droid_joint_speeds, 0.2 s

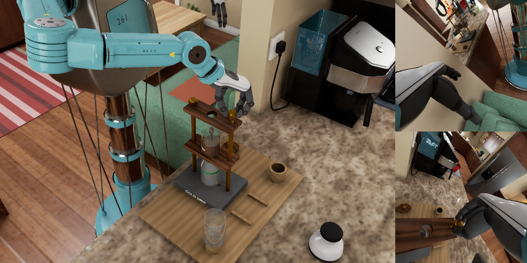R joints 100 48 -108 95 87 -42 14, 532 -198 349, 0 0 -100, 81 59 0, 16, tips 15 30 124, 21 60 125, 4 62 126. L joints 75 115 -108 105 134 -48 -90, 200 510 244, 0 0 -100, -64 77 0, 96, tips 15 12 123, 21 -106 124, 4 -106 125. Torso joints 581. Base. Camera 772 -912 938, -32 68 -66, 91 42 -1

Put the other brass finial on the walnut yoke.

[0.01, 0.00, -0.08, 0.15, -0.41, 0.07, 0.29, 0.99, 0.000, 0.000, 0.000, 0.000, 0.000, 0.000, 0.000, 0.000, 0.000, 0.00, 0.00, 0.00, 0.00, 0.00, 0.00, 0.00, 0.00, 0.000, 0.000, 0.000, 0.000, 0.000, 0.000, 0.000, 0.000, 0.000, 0.000, 0.000, 0.000, 0.00]
